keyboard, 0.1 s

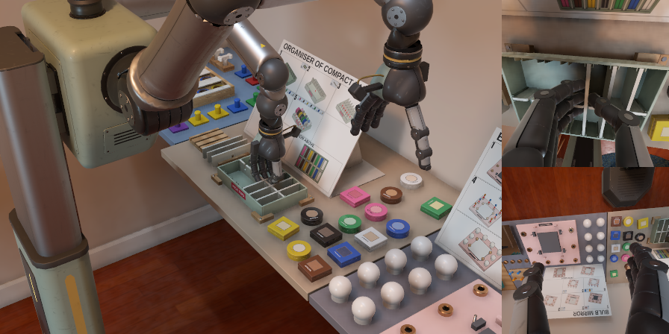R 225 595 980, 0 100 0, -53 0 85, 126, tips 0 -75 145, 23 74 147, 0 74 147, -23 74 147. L 14 979 1444, -6 99 9, 52 11 -85, 3, tips 0 13 145, 23 -9 146, 0 -8 147, -23 -8 146. Base. Camera 1020, -2 55 84, 100 3 0

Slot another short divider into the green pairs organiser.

L> z3 thumb 0 1 1 index 0 -2 1 middle 0 -2 1 ring 0 -2 1
